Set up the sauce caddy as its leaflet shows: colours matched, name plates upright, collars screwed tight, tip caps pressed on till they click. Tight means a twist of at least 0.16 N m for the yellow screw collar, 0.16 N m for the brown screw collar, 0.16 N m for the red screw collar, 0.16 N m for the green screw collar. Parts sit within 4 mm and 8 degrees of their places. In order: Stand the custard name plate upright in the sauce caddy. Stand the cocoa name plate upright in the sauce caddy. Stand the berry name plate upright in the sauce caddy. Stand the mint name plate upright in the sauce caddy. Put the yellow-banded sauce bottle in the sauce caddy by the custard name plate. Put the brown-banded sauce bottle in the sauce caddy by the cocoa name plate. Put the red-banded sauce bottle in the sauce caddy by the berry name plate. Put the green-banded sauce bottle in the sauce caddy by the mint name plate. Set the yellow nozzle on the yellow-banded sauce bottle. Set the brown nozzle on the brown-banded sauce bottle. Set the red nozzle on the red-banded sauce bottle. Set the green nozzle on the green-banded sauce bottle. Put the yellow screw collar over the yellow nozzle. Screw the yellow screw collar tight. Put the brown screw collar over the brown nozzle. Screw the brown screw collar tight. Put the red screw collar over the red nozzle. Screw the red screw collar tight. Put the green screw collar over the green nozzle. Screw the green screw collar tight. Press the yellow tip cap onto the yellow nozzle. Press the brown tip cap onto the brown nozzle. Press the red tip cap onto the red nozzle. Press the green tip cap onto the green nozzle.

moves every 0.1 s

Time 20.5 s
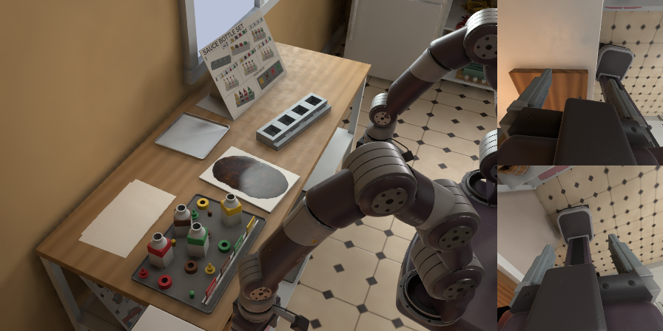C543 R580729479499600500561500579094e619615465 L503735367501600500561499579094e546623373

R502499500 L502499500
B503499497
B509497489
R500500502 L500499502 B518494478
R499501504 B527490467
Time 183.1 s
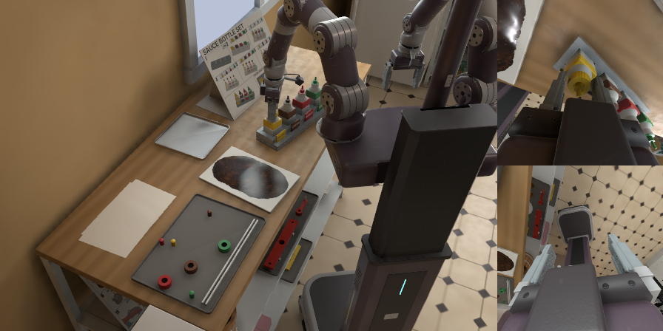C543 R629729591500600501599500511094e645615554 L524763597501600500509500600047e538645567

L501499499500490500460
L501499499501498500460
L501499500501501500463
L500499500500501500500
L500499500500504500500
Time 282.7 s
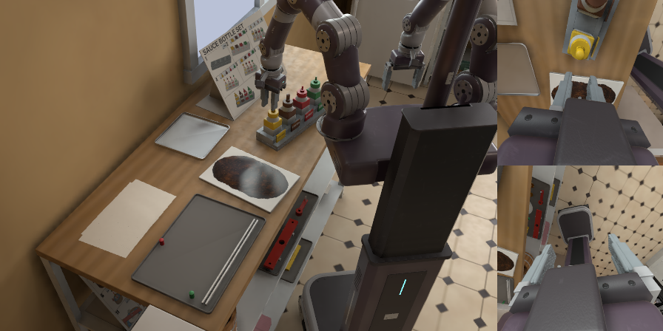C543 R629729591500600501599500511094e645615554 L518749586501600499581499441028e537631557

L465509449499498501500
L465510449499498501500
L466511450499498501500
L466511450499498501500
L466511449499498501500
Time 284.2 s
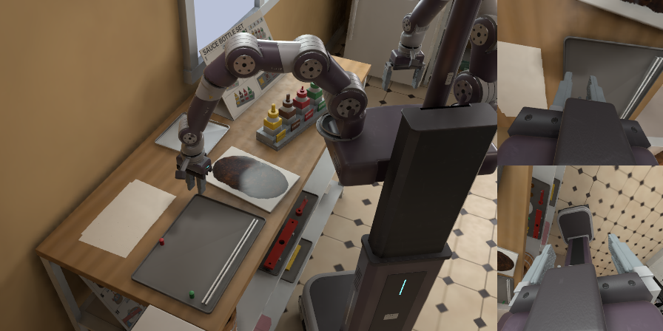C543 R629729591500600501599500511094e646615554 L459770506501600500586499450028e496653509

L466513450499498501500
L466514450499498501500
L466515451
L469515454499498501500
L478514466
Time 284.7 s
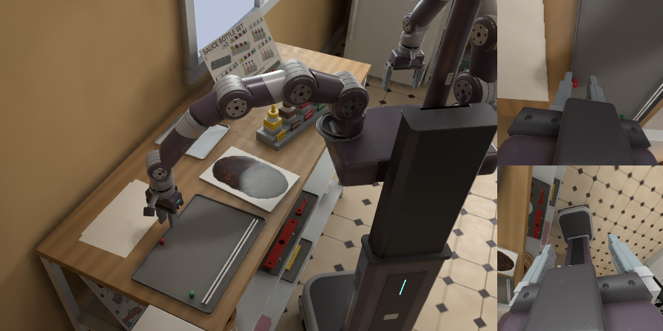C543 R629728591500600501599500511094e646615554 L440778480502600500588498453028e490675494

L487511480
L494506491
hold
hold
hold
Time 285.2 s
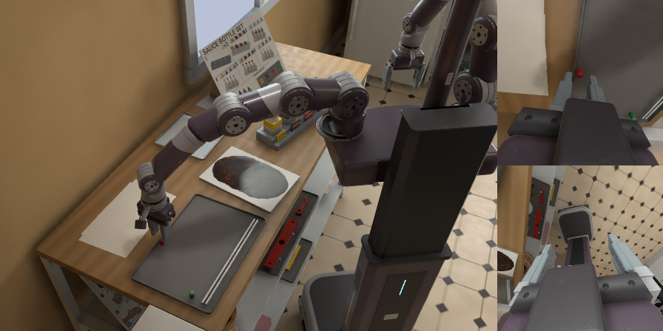C543 R629729591500600501599500511094e646615554 L436781475501600499588499453028e489682491

L500506499
L500513498501500500500
L501515499
L501514500500500501500
L501508500
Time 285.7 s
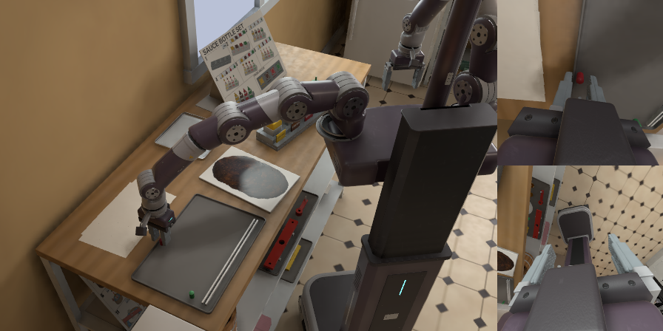C543 R629728591500600501599500511094e646615554 L436788474501600500588499453028e489689491

L501503501500500501472
hold
L501499500500500500500
hold
L501497501
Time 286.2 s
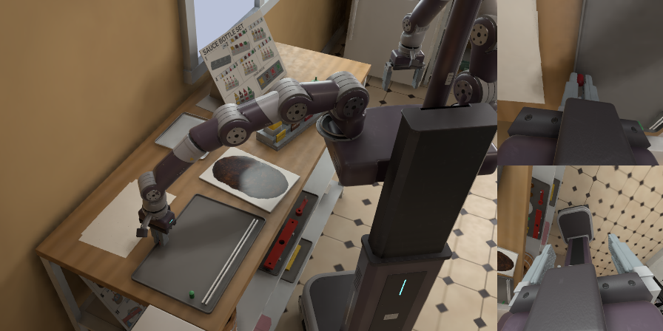C543 R629729591500600501599500511094e646615554 L436789474501600500588499453012e489690491

L504491504
L507483508
L517478522
L528476537
L534477544
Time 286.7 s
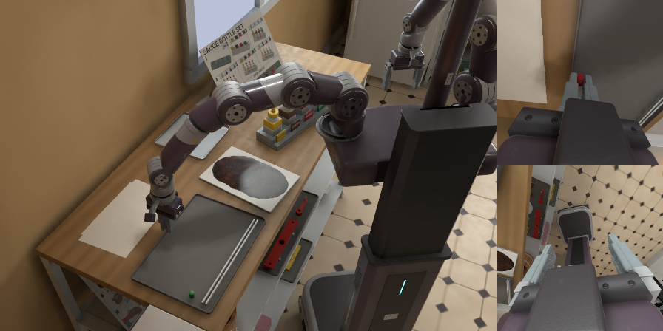C543 R629728591500600501599500511094e646615554 L442780484499600500588500453012e490672496

L535479547
L535481547500500498500
L536483547
L536484548
L536484548
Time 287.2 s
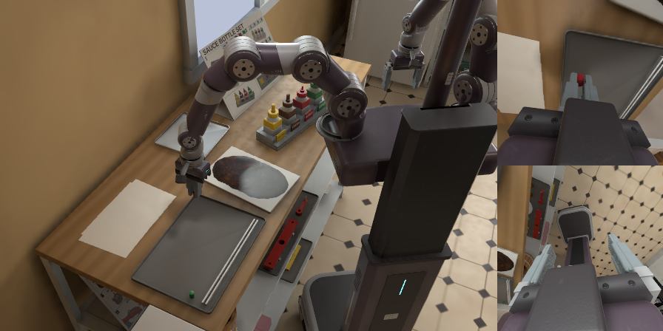C543 R629729591500600501599500511094e645615554 L462770509500600498588499453012e498652511

L536485547
L536485547
L535485546
L535485547
L535486547
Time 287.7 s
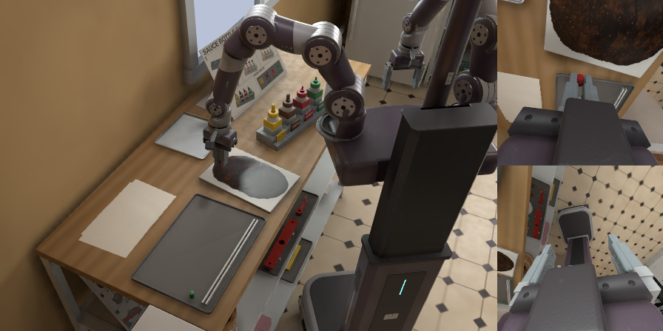C543 R629729591500600501599500511094e645615554 L481762534500600498588499453012e509640529

L535486547
L535487547
L536487547501500500500
L536486547
L536486547
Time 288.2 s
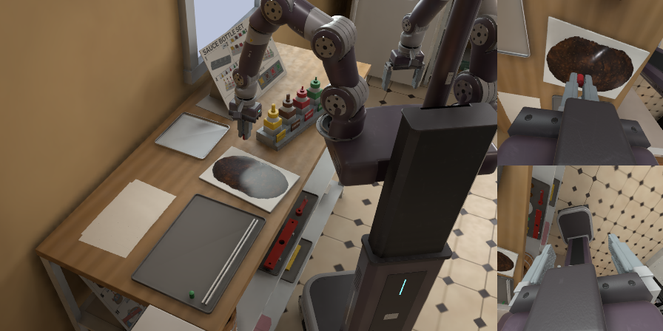C543 R629729591500600501599500511094e645615554 L500755560499600498588500453012e524633544

L536487547
L536487547
L536487547
L536488547
L536489547
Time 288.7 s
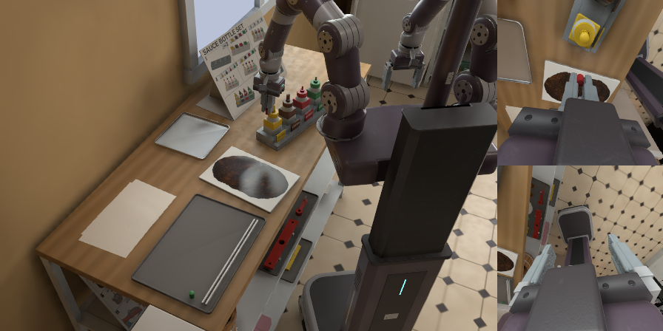C543 R629729591500600501599500511094e645615554 L520748585499600498588500453012e539630556

L536489548
L536490548501501498500
L537490548
L537491548
L536494548
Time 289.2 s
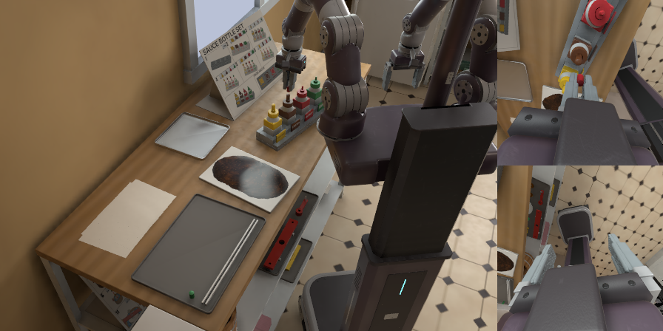C543 R629729591500600501599500511094e645615554 L540743612499600497588499453012e551633568

L535501546
L532507543
L521513528
L509517511
L502511502
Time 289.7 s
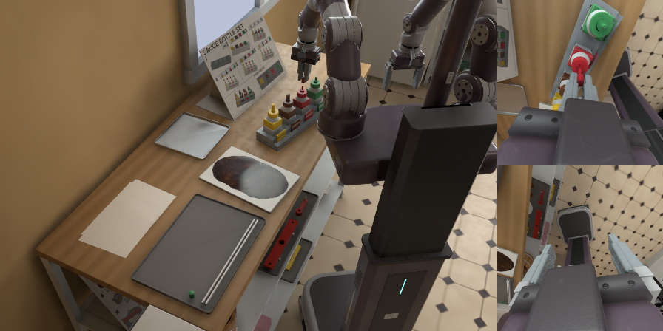C543 R629729592500600501599500511094e645615553 L553748629500600497588499453012e558643579

hold
hold
hold
L500503500501499500500
L499505499
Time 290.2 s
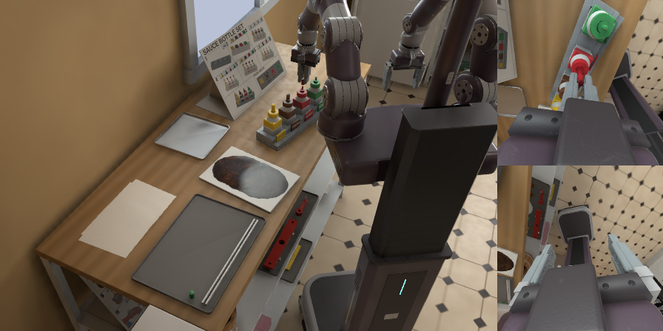C543 R629729591500600501599500511094e645615554 L553750629500600499588499453012e558644579

L499505498
L500505498
L501506499
L501507499
L501506499
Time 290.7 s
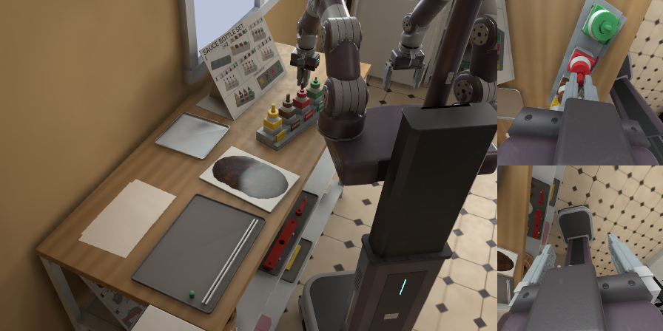C543 R629729591500600501599500511094e645615554 L553753629500600499588499453012e558647580

L500506499
L500506499
L500506498
L500507498
L500506499
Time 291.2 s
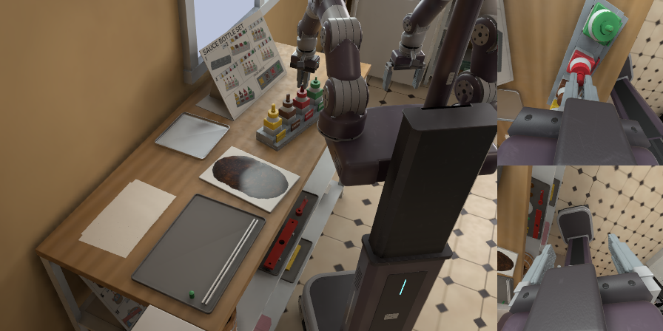C543 R629729591500600501599500511094e645615554 L553755629500600500588500453012e558648581

L500502499
L500498499
L500497499
hold
hold
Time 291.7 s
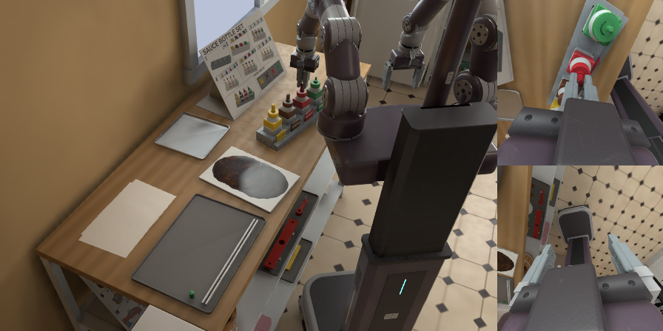C543 R629729592500600501599500511094e645615554 L553755629500600499588499453012e558647581

hold
hold
hold
L500501499
L500502499500500500516
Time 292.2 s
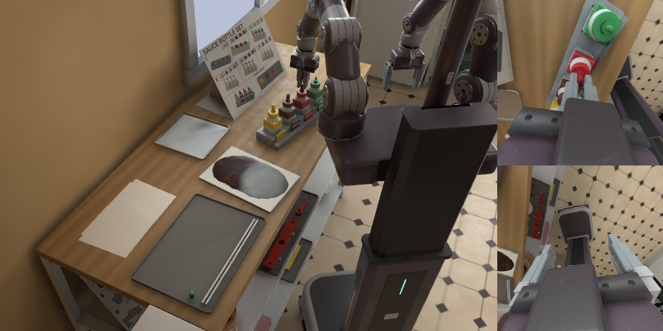C543 R629729591500600501599500511094e645615554 L553755629500600499588499453012e558647581

hold
hold
L501500499
L501498499
L500490499
L498481495
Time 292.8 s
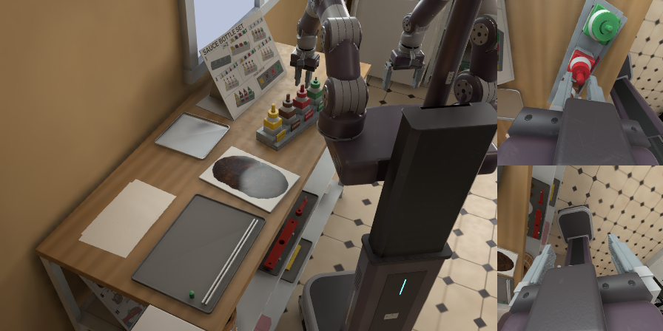C543 R629729591500600501599500511094e645615554 L552753629500600499588499453028e558647580

L489478481
L479481465
L471488453500499500500
L468496447500498500500
L467502445
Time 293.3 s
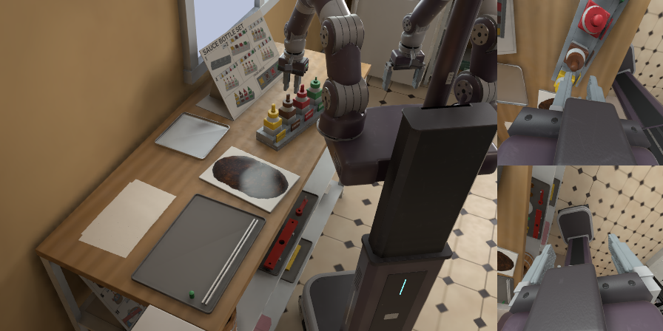C543 R629729591500600501599500511094e646615554 L538746607501600501589500455028e551634568

L468504445498499501500
L468506445498498501500
L469507445
L470507443499499501500
L471508444499499501500
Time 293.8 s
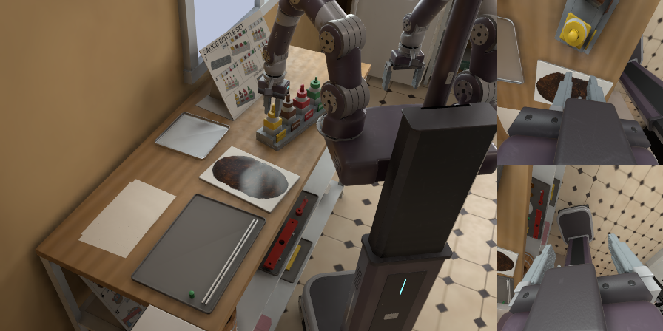C543 R629729591500600501599500511094e645615554 L521750578501600500590499457028e539629554

Re500500499 L471509443499498501500e474499479
L472509443
L473509443498499501500
L473509443498498501500
L474510442
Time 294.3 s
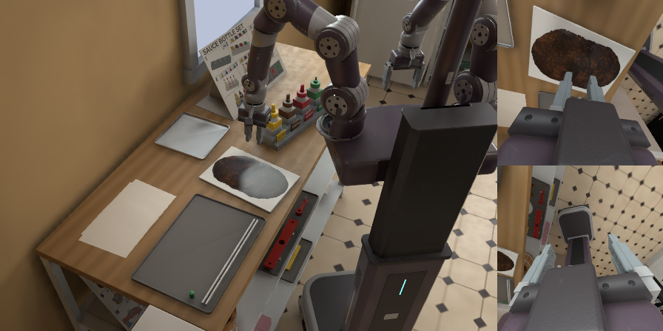C543 R629729591500600501599500511094e646615554 L505755547501600500592499460028e524630540

L475510441499499501500
L476509442499498501500
L476510440
L477510440498499500500
L478510441498498500500
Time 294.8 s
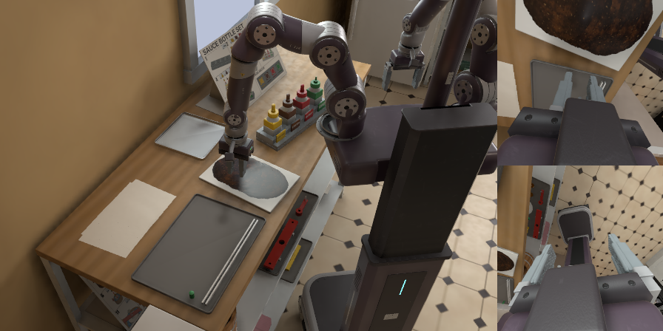C543 R629729591500600501599500511094e646615554 L491762516502600500593498462028e510636518

L478510441
L478510440499499501500
L479510440499499501500
L480511440499498500500
L481511440
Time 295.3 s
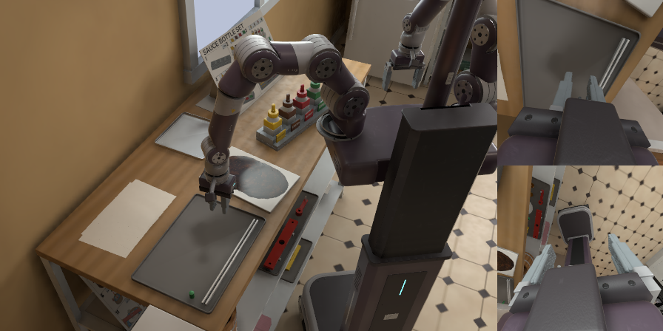C543 R629729591500600501599500511094e646615554 L478768485502600501594498465028e504645495

L481511440498499501500
L482511439498498501500
L483511440
L483512440499499501500
L484512440499499501500
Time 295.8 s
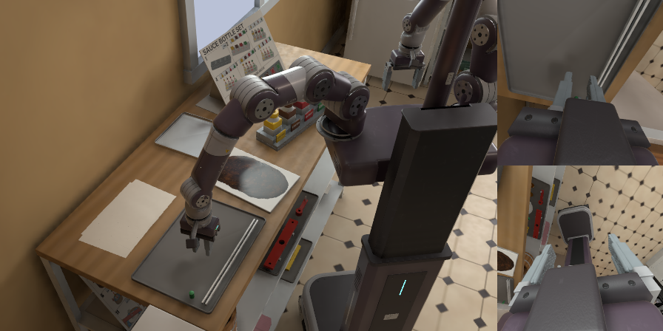C543 R629728591500600501599500511094e646615554 L467775452502600501594499467028e503660476

L485512440499498501500
L487512444
L491512459499499501500
L495511475
L498506489
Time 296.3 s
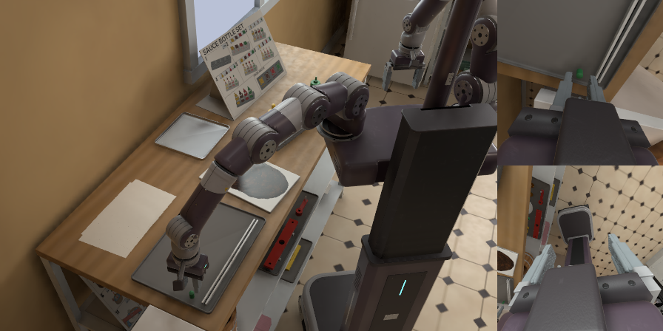C543 R629728591500600501599500511094e646615554 L462781430501600501595499469028e504681464

L500501498
hold
hold
L500506500
L500513500
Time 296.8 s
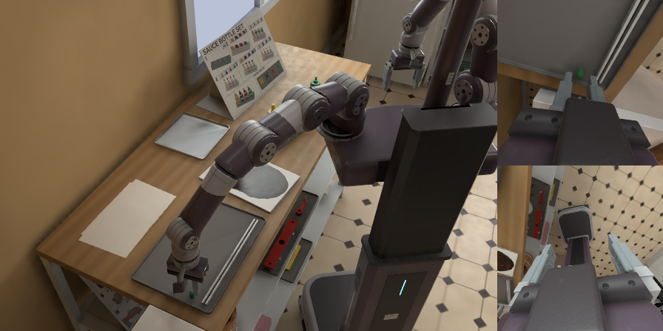C543 R629728591500600501599500511094e646615554 L461783429501600501595499469028e504683464

L500515500
L500514500
L501508501
L502502501500500500472
hold
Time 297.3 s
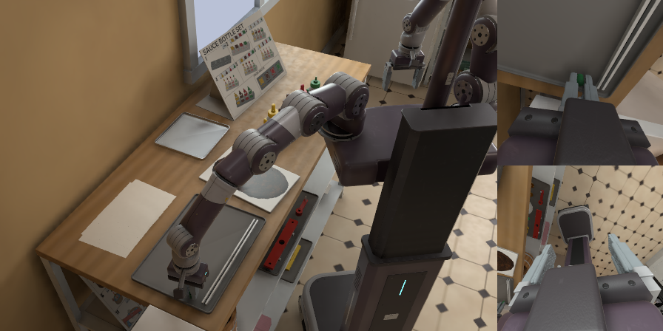C543 R629728591500600501599500511094e646615554 L461789429501600501595499469012e504689464

L501499501
hold
L501498501
L501490503
L502479508
L506471524
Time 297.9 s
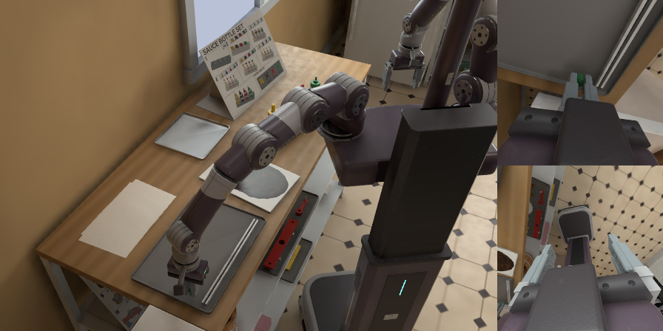C543 R629728591500600501599500511094e646615554 L461784430501600500595500469012e504683465

L511468542500500500500
L514470553
L515475558
L516480559
L517483559
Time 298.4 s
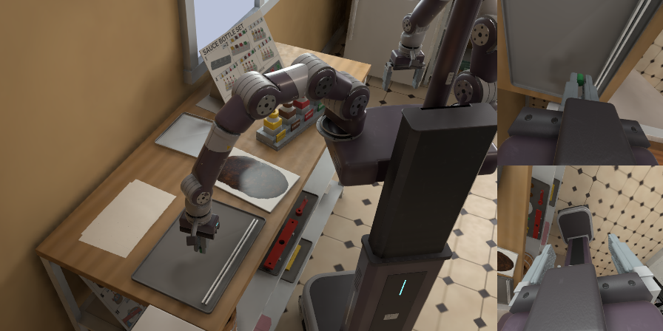C543 R629729591500600501599500511094e646615554 L469770457500600499595500469012e504656478

L518485559500500499500
L519486559
L520487559501500499500
L521488559
L521489558
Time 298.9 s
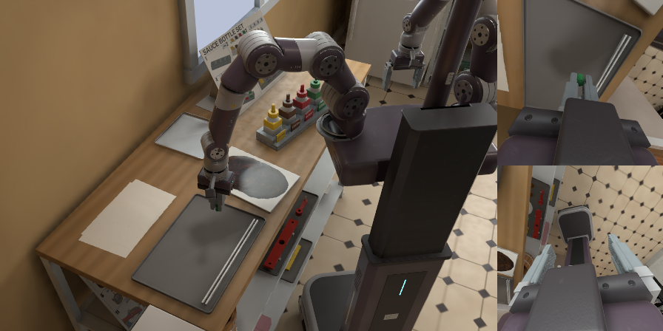C543 R629729591500600501599500511094e646615554 L479763489500600498595499469012e507641498

L522489558
L522490558
L523491557
L524491557
L525491557
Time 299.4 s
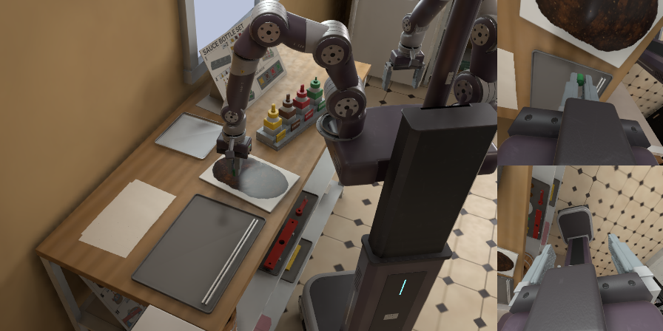C543 R629729591500600501599500511094e646615554 L492758520500600498595499469012e513633519

L525491557
L526492557502500500500
L527493556
L528492556
L529492556
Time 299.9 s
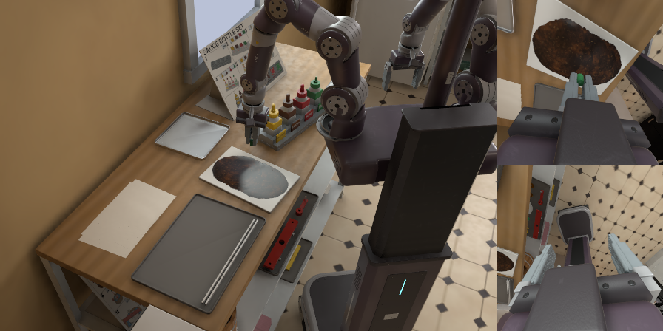C543 R629729591500600501599500511094e645615554 L506753551499600498595500469012e525629540

L530493555
L531493555
L531492555
L531492554502501499500
L532492553
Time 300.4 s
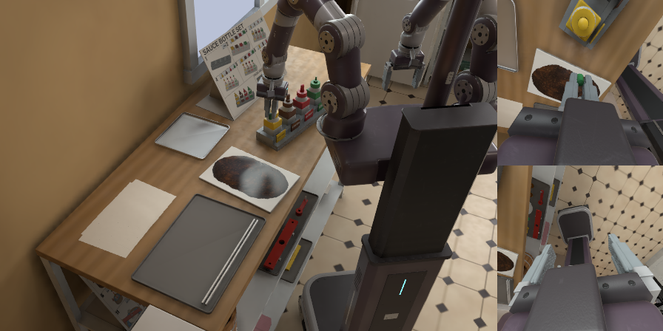C543 R629729591500600501599500511094e645615554 L522750580499600498595500469012e539629555

L533493553
L534493553
L534493552501500498500
L535493552
L536494551
